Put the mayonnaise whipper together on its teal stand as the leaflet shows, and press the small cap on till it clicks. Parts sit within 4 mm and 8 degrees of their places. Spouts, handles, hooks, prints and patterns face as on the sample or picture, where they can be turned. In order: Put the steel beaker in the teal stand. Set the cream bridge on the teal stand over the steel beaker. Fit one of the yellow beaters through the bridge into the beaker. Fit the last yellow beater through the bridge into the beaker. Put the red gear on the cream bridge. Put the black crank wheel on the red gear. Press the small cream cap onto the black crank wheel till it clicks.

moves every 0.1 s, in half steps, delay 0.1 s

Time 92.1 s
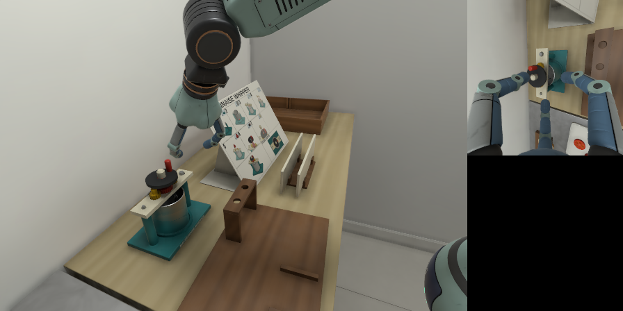C530 R471562370468585542548553430059t500462647i533519646m468519647e573479337

hold
hold
hold
hold
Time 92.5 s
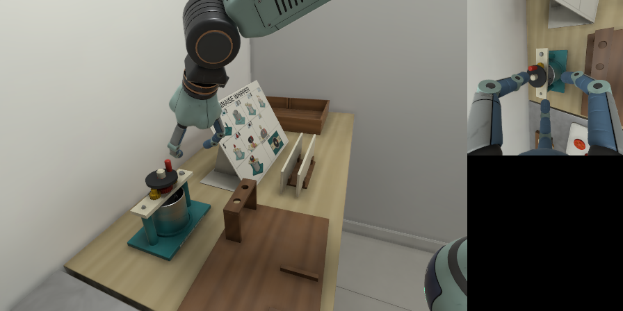C530 R471562371469585542548553430059t500462647i533519646m468519647e573479337

hold
hold
hold
hold
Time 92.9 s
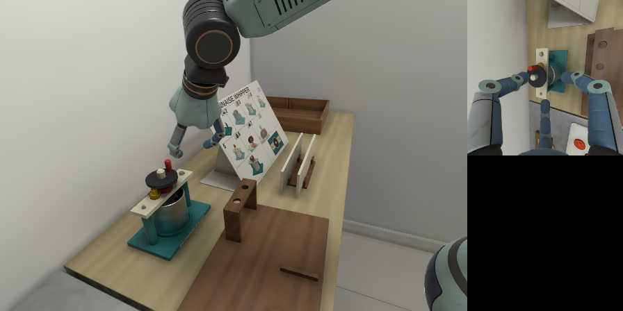C530 R471562371469585542548553430059t500462647i533519646m468519647e573479337

done
